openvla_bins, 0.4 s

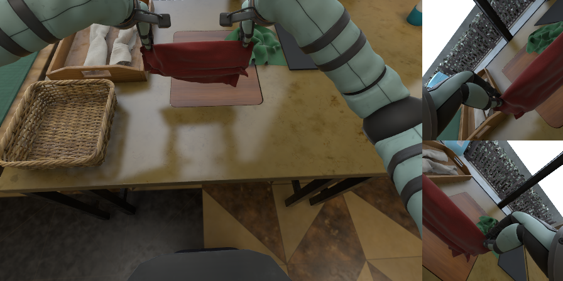R 79 -234 482, -2 39 92, -6 -92 39, 0, tips 13 30 104, 18 41 105, 4 40 105. L -144 -226 474, -2 39 92, 5 92 -39, 0, tips 12 -31 106, 18 -42 106, 2 -40 106. Base. Head -3 46. Camera 483, 1 -48 -88

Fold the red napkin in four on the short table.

128 128 128 128 128 128 0 128 128 128 128 128 128 128 128 128 128 128 128 128 128 128 0 128 128 128 128 128 128 128 128 128 128 128 128 128 128
